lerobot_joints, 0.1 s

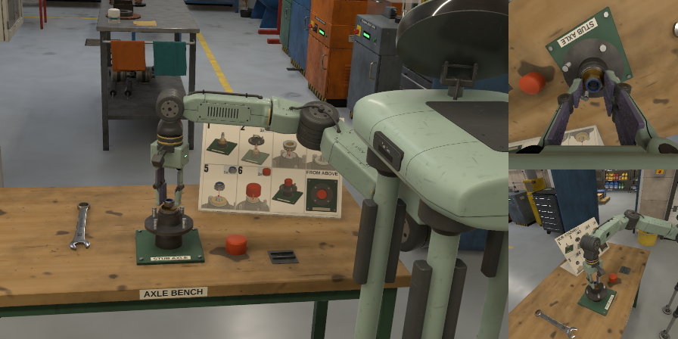R joints -19 110 -96 64 110 -93 112, 613 497 140, 0 0 -100, 48 88 0, 33. Torso joints 620. Base. Camera -1010 632 864, 91 -20 -37, -19 -98 5
{"j1.pos": -19.1, "j2.pos": 109.7, "j3.pos": -96.4, "j4.pos": 64.5, "j5.pos": 110.4, "j6.pos": -92.9, "j7.pos": 111.6, "grip.pos": 27, "t1.pos": 619.8, "forward.pos": 0.0, "left.pos": 0.0, "turn_left.pos": 0.0}

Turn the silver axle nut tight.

{"j1.pos": -19.0, "j2.pos": 108.5, "j3.pos": -94.2, "j4.pos": 64.5, "j5.pos": 108.4, "j6.pos": -94.2, "j7.pos": 84.0, "grip.pos": 27, "t1.pos": 618.9, "forward.pos": -0.1, "left.pos": 0.1, "turn_left.pos": 0.0}
